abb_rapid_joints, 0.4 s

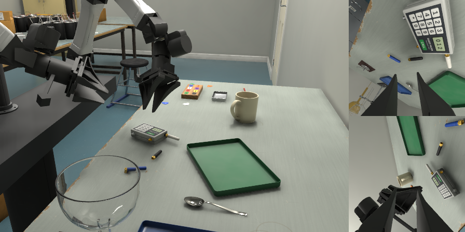R joints 67 -9 152 -21 132 -47, 308 -65 184, 86 33 -39, -47 20 -86, 32. L joints 22 26 103 29 54 -12, 400 63 111, 6 -65 -75, 67 59 -45, 31. Camera 620 -790 448, -15 91 -38, 99 17 0
T_ROB_R: MoveAbsJ [67.1,-9.3,151.7,-21.2,131.5,-47.3], vmax, fine, tool0;
T_ROB_R: g_MoveTo 32.0;
T_ROB_L: MoveAbsJ [22.0,25.8,103.3,29.0,54.3,-11.7], vmax, fine, tool0;
T_ROB_L: g_MoveTo 31.1;

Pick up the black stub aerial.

T_ROB_R: MoveAbsJ [70.4,2.7,146.0,-26.9,137.0,-62.8], vmax, fine, tool0;
T_ROB_L: MoveAbsJ [30.0,38.5,83.6,44.4,61.8,-40.1], vmax, fine, tool0;
